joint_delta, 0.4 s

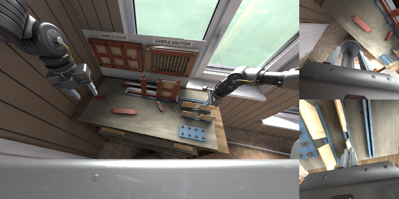R joints 93 51 -125 91 -51 6 -127, 515 -405 95, 3 14 -99, 98 -22 0, 5. L joints 136 41 -113 137 -70 29 21, 379 260 389, 0 0 -100, 29 -96 0, 56. Torso joints 762. Base. Head 0 54. Camera 123 0 708, 58 0 -81, 0 -100 0

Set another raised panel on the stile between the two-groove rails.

R564515525602435486575495 L500501499500500500499500 E500500
